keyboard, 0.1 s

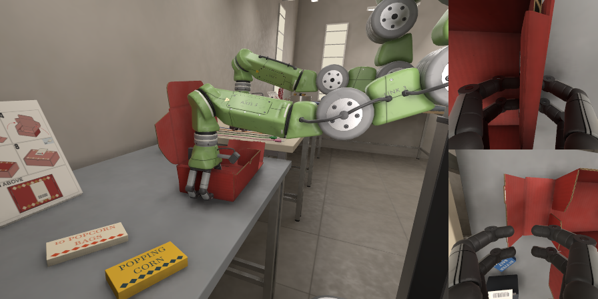R 62 172 934, -4 99 -12, -33 -12 -94, 23, tips 18 -20 130, 18 20 130, -18 20 130, -18 -20 131. L -44 298 620, 0 100 0, -38 0 -93, 4, tips 19 10 127, 18 -10 126, -18 -10 126, -18 10 127. Base. Camera 300, 1 25 97, 100 -2 0

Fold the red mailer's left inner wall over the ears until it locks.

R> a7 f1 s24 i1 q1 L> d2 s2 q1 x4
